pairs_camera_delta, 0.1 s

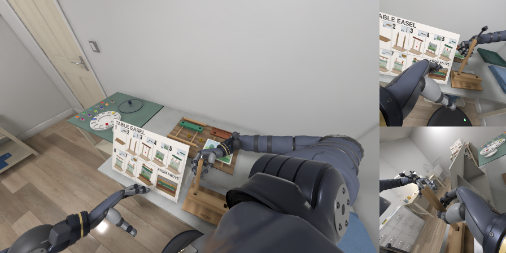R 40 187 509, -39 78 -48, -92 -30 26, 11, tips 15 36 124, 23 62 125, 7 61 125, -10 42 56, -22 41 52. L -163 272 416, 77 50 41, -7 69 -72, 96, tips 15 12 123, 21 -106 124, 4 -106 125, -13 -107 122, -28 -104 102. Base. Head -38 44. Camera 1462, 0 -72 -70

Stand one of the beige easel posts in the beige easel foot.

R: position x=+0 y=+1 z=+1 grip=-11 thumb thumb_x=+2 thumb_y=+17 thumb_z=-6 index index_x=+0 index_y=-9 index_z=-2 middle middle_x=-1 middle_y=-8 middle_z=-3 ring ring_x=+0 ring_y=+0 ring_z=+0 little little_x=+1 little_y=-1 little_z=+1 | L: position x=+0 y=+0 z=+0 | base forward=+0 left=+0 turn_left=+0.0
